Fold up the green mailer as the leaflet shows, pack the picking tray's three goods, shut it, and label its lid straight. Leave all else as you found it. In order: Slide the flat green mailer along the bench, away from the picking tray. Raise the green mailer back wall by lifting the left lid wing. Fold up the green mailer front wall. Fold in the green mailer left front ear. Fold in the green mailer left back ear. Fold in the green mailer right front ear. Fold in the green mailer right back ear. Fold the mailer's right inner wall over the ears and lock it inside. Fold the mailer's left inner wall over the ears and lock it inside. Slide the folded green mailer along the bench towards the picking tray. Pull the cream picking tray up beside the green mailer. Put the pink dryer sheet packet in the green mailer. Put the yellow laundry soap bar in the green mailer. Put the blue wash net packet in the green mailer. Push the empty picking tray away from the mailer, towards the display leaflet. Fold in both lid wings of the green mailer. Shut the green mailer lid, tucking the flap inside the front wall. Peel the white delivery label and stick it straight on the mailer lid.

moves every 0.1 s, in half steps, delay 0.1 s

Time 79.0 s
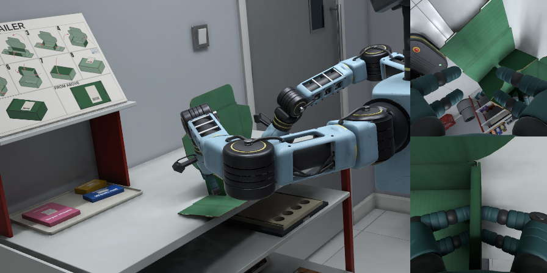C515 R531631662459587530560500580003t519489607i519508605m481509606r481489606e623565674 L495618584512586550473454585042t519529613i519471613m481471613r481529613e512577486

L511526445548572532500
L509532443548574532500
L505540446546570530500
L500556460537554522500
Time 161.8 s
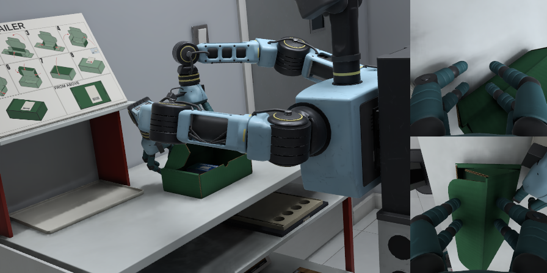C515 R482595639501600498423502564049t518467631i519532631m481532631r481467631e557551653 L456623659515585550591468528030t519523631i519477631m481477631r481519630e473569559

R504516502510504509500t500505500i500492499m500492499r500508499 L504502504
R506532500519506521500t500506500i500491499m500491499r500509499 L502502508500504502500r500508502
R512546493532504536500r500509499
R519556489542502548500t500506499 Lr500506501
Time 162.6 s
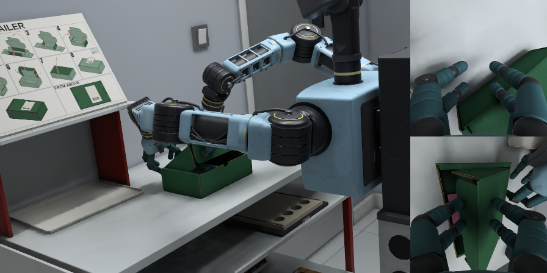C515 R486608636465588532434453558037t518472630i519525630m481525630r481473630e567543660 L456623660515585550591469526030t519523631i519477631m481477631r481526632e474570561

R521540485502498506500r500499500 Lr500500499
R523522485475500471500t500499500r500498500
R519510487453500448500t500497500i500501500m500501500r500497500 Lr500499500
R517510489447500443500t500495500i500502500m500502500r500496500 Lr500498500
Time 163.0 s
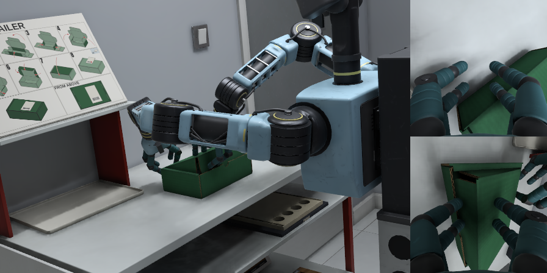C515 R489614634465588531433453558043t518470630i519529630m481529631r481470630e568543660 L456623660515585550591469526030t519523631i519477631m481477631r481526631e474570561

R511518489456500452500t500491500i500511500m500511500r500491500 L504498500500500500500
R510528492468500466500t500492500i500513500m500513500 Lr500498500
R506532494483500481500i500512500m500512500r500493500 Lr500498500
R504530498492500490500i500509500m500509500
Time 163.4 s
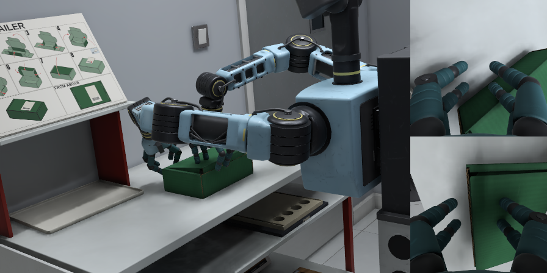C515 R492618631492599507425490566063t518461630i519540630m481540631r481462630e564552663 L456623660515585550591469526030t519523631i519477631m481477631r481523631e474570561

R502522502m500506500
Rt500499501r500499501
Ri500502501m500501501
hold
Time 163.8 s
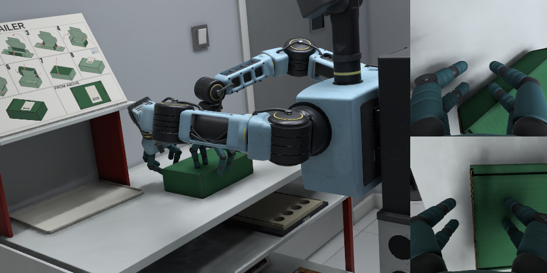C515 R492620631493600506425491565067t518460631i519544630m481545631r481460631e563554663 L456623660515585550591469526030t519523631i519477631m481477631r481522631e474570561

Ri500500501m500499501 L500500500
R502500504t500506500i500495501m500495500r500506500 L498494498500500502500
R508474506500500500500t500512500i500488501m500488500r500512500 L490468497506500508500
R519444513502500502500t500512500i500488500r500512500 L484442493513502515500t500495500i500504500m500505500r500495500
R538428542513500513500t500512500i500489500m500488500r500512500 L485432489513506519500e492460468
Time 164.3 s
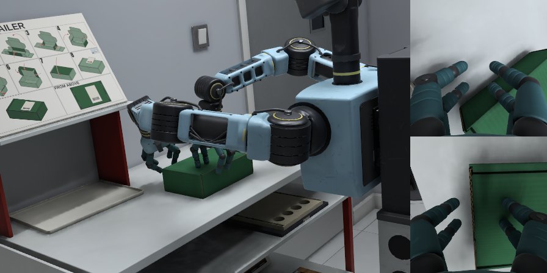C515 R492618632493600506425491565053t518468631i519537632m481538631r481467631e564553663 L454621660513585551592470526030t519523631i519477631m481477631r481522631e474569561

R560436573523500525500t500506500i500488500m500488500r500505500e590448545 L493442484507512522500i500504500r500495500e497466480
R573450598530502535500t500505500i500495500m500489500r500506500 L505456484497522520500t500496500i500504500m500505500r500496500
R580458612532502536500i500494500m500495500 L515468483487530519500i500504500r500497500
R580460616534500536500t500503499i500497499r500503499 L521476483483536519500i500503499m500503499r500496499
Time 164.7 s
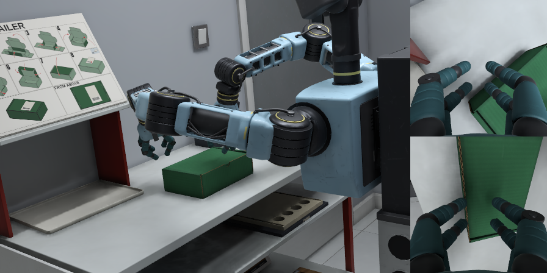C515 R503606647474594521429467562033t518477631i519526632m481524631r481476631e584544673 L453610657507585552598483514018t519516631i519482631m481484631r481516631e473562556

R576462616534500536500t500500499i500496500m500498500r500501500 L523482481481538519500t500493497i500511496m500511496r500488495
R568470619534500534500 L523482481481538519500t500498499i500503499m500503499r500496499
R556480621532502532500t500499500e622532528 L523484479481536519500t500495498i500508497m500508497r500492497
R539496628527504527500e603540523 L523486481481536521500t500503502i500496502m500495502r500506502
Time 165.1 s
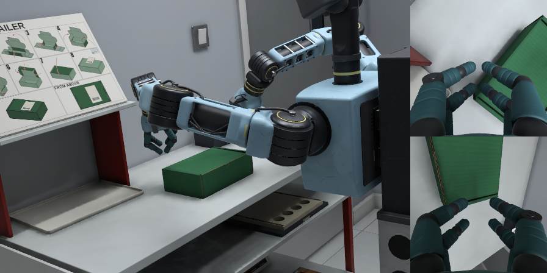C515 R515601669455581538439441553029t518477631i519523631m481523631r481477631e608546680 L457607654507591540600495492007t519512629i519489629m481490629r481509629e475559558

R525508635523506523500 L523486481481536521500r500506502
R513516640521506521500 L521486481481536519500
R509520642521508519500 L523486481479536519500
R507522640523506519500 L523486481479536519500i500499501
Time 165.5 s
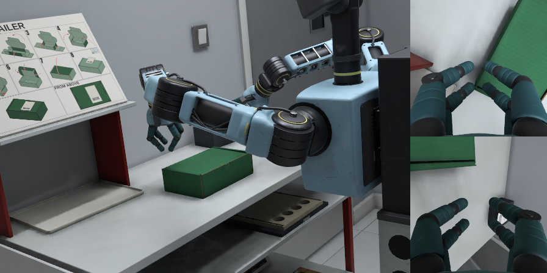C515 R517603693446569549450427547029t518477631i519522631m481523631r481477631e621555683 L461605651503596528595505471013t519514631i519485630m481486631r481514631e478556561

R507522642523506521500e535558510 L523486481481538519500
R507524642523506521500 L523484479481538519500
R507524642521506521500 L523484479481536519500
R507524642521506521500 L523486479481536519500
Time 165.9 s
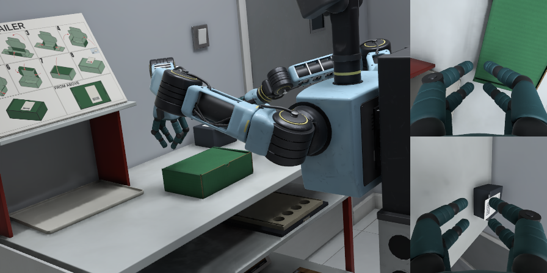C515 R517606719441555558461417539029t518477631i519522631m481523631r481477631e626564685 L465603648496599516585512449014t519515631i519485631m481485631r481515631e480552563

R507522634521506519500 L523488479483534519500
R507516592517504513500 L515492485487524513500
hold
R503500510
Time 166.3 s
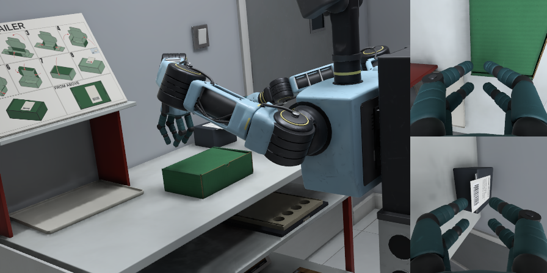C515 R518609737438545564469411532029t518477631i519522631m481523631r481477631e626568686 L468601645490599509575514435014t519515631i519485631m481485631r481515631e482550564

hold
L500498496
hold
hold
R498498498
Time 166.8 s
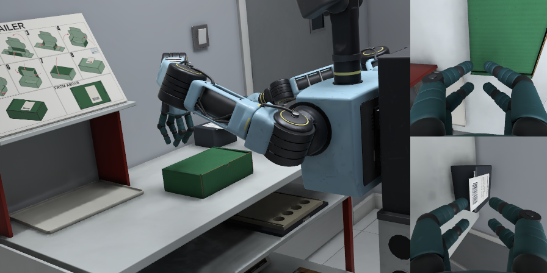C515 R518609737438544565470410532029t518477631i519522631m481523631r481477631e626568686 L468601645490599509575513435014t519515631i519485631m481485631r481515631e482550564

L500498494
hold
hold
R500498496
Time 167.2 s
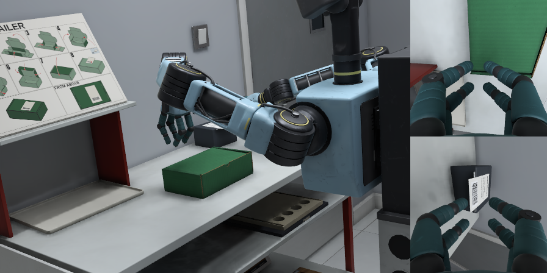C515 R518609737438544565470410532029t518477631i519522631m481523631r481477631e625568686 L467601645490599509575513435014t519515631i519485631m481485631r481515631e482550564

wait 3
Re500518502
Re502534502 Le504498504
Re502546504
Re506540502
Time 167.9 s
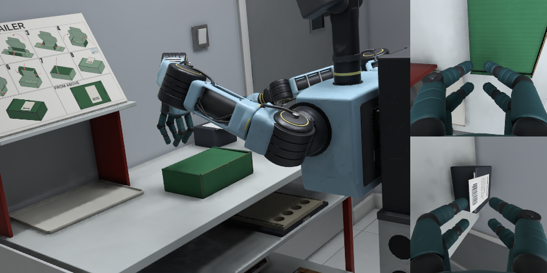C515 R517609737438544565469410532029t518477631i519522631m481523631r481477631e626573686 L467601645490599509575513435014t519515631i519485631m481485631r481515631e482550564

Re502540502 Le500504504
R492514504504500504500t500501500i500496499m500497499r500503499
R479542513510500509500t500503499i500494498m500494498r500506498e478550503 Le500502504
R465556522513500513500t500504501i500494500m500495500r500505500e464562504
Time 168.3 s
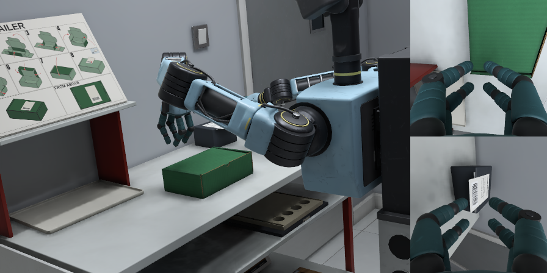C515 R517610737438544565470410532028t518478631i519522631m481522631r481477631e627577686 L468601645490599509575513435014t519515631i519485631m481485631r481515631e482550564

R461552530510500509500r500504500e458564502
R465532530t500503501i500497501m500497501r500503501
R473516525t500506500i500495500m500496500r500504500
R481506515t500506499i500495500m500495500r500504500
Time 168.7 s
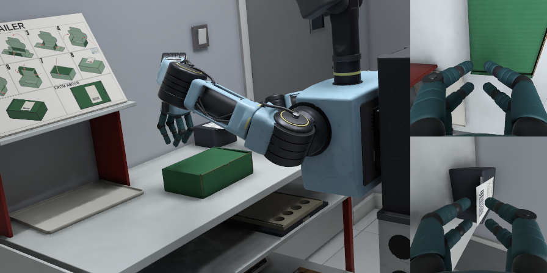C515 R511619743436537567475407527018t518481632i519516631m481517631r481483631e620587687 L467601645490599509575513435014t519515631i519485631m481485631r481515631e482550564

R488502509t500506500i500495500m500495500r500505500
Rt500505500i500495500m500496500r500504500
R498498500t500505500i500495500m500495500r500504500
Rt500505500i500495500m500495500r500504500
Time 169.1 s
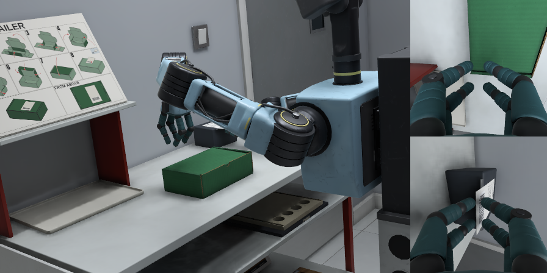C515 R508620745435536567475407526004t518489631i519510631m481511631r481488631e617588687 L467601645490599509575513435014t519515631i519485631m481485631r481515631e482550564

Rt500505500i500495500m500495500r500504500
Rt500504500i500499500m500495500r500504500
Rt500500499r500504500
Rt500503498i500496498m500498499r500502499
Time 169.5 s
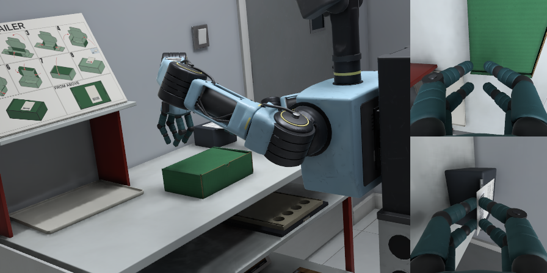C515 R508620745435536567475407526000t518493632i519508632m481507631r481492631e617588687 L468601645490599509575513435014t519515631i519485631m481485631r481515631e482550564

Rt500505498i500492497m500495498r500504498
R500492498
R502482496
R504468494m500495497
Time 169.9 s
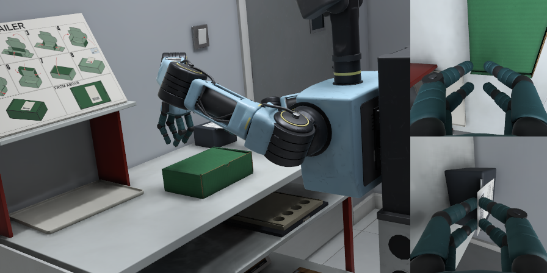C515 R508619745435536567475407526000t518493631i519507632m481507631r481492631e617588687 L468601645490599509575513435014t519515631i519485631m481485631r481515631e482550564

R506456492
R509442486
R513432483
R515428481
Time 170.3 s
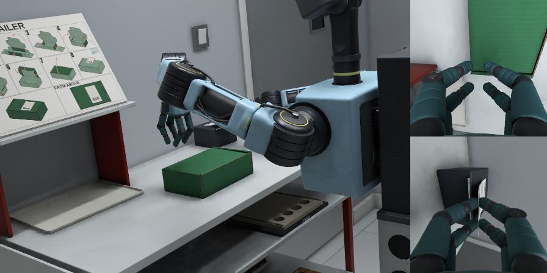C515 R509611744435536567475407526000t518494631i519507632m481506630r481493631e619584687 L468601645490599509575513435014t519515631i519485631m481485631r481515631e482550563

R519424479
R517434479
R511458485
hold
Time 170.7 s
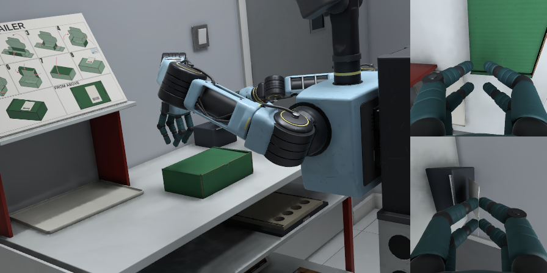C515 R512600741435536567475407526000t518494631i519507632m481506630r481493631e623581687 L467601645490599509575513435014t519515631i519485631m481485631r481515631e482550564

hold
R500498498
hold
R498496470
